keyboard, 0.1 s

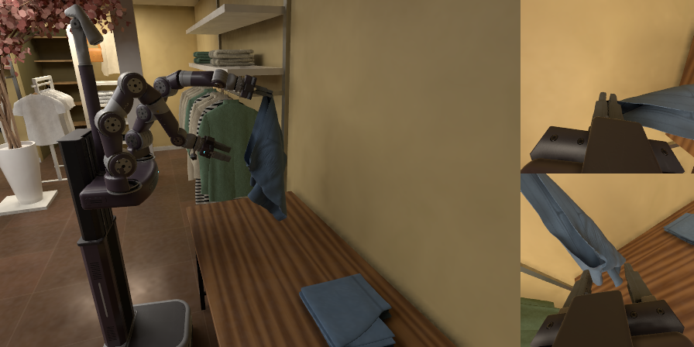R -149 412 1314, 89 40 20, 7 31 -95, 60. L 40 157 1391, 95 29 9, -29 96 -3, 6. Base. Camera 877, 0 36 93, 100 1 0

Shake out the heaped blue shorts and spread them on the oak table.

L> x1
